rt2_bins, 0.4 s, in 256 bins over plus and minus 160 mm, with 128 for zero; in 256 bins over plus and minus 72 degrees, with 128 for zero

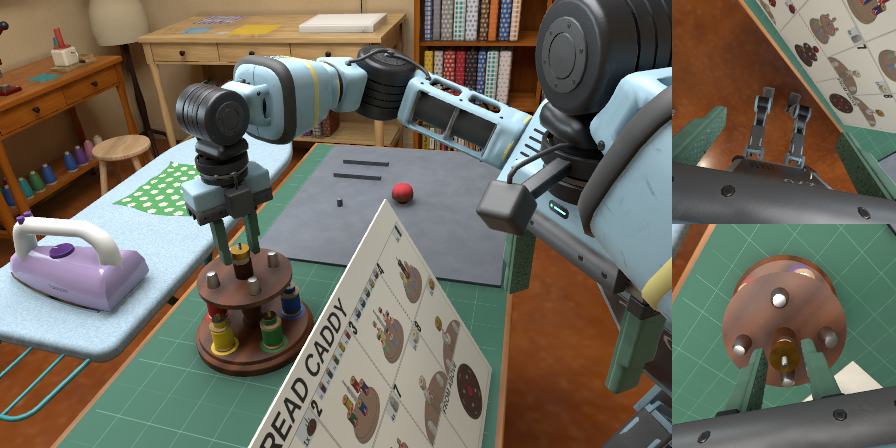R 563 -371 164, 0 0 -100, -96 -27 0, 35. L 362 53 299, 0 0 -100, 0 -100 0, 110. Base. Camera 618 301 592, -25 -82 -52, -94 33 -7

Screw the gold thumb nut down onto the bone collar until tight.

0 128 128 128 128 128 209 174 128 128 128 128 128 128 0 128 128 128
